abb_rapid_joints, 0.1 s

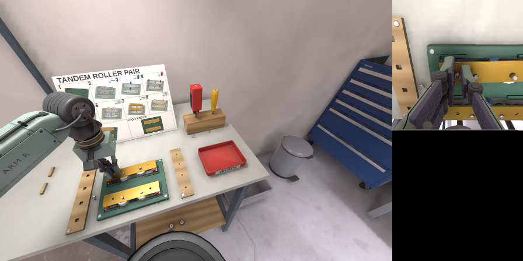R joints -86 100 74 122 -107 -98 -38, 581 155 56, 0 0 -100, 0 -100 0, 8. Torso joints 601. Base. Head -18 43. Camera 235 -26 487, 70 -23 -68, -31 -95 0
MoveAbsJ [-86.3,99.5,73.7,122.1,-107.1,-98.3,-38.3], vmax, fine, tool0;
g_MoveTo 7.9;
Set_torso [601.4];
Set_base [0.0,0.0,0.0];
Set_head [-17.9,42.5];

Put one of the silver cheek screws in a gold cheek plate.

g_MoveTo 18.1;
Set_base [0.0,0.1,0.0];
